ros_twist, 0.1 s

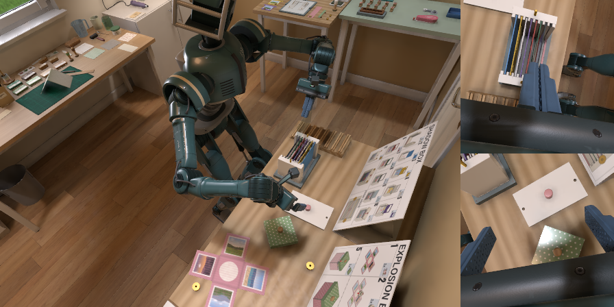R 529 -302 193, 14 56 -82, 97 -24 -1, 110. L 433 5 256, 1 -54 -84, -100 -2 0, 1. Base. Camera 729 -748 1011, -44 46 -77, 81 58 -12

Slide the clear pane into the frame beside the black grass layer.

right_twist: {linear: {x: 0.000, y: 0.000, z: 0.000}, angular: {x: 0.00, y: 0.00, z: 0.00}}
right_gripper: {position: 0.110}
left_twist: {linear: {x: -0.064, y: -0.162, z: -0.015}, angular: {x: 0.03, y: -0.01, z: 0.00}}
left_gripper: {position: 0.000}
cmd_vel: {linear: {x: 0.000, y: 0.000}, angular: {z: 0.00}}
